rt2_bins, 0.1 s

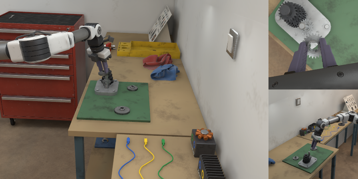R 741 331 150, 16 30 -94, 87 -49 0, 26. Camera 1034 -1051 699, -9 90 -42, 99 12 4

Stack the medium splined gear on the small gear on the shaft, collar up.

0 129 140 132 128 128 130 255
